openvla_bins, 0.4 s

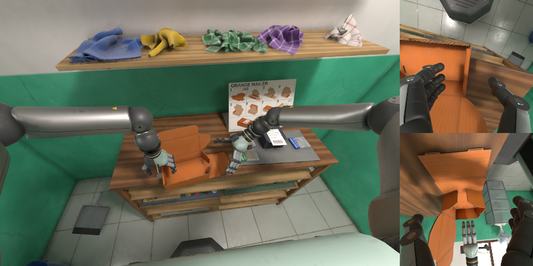R 108 112 717, -67 63 39, 28 71 -64, 126, tips 0 -91 136, 23 88 137, 0 88 138, -23 88 137. L -175 166 660, -1 64 77, -96 22 -19, 83, tips 0 52 145, 23 -50 147, 0 -49 147, -23 -50 147. Base. Head -7 48. Camera 1506, 0 -67 -75

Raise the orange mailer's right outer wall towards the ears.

128 128 128 128 128 128 255 128 128 128 128 128 128 128 128 128 128 128 128 127 129 128 128 128 128 241 128 139 128 128 117 128 128 117 128 128 117 128 128 128 128 128 128
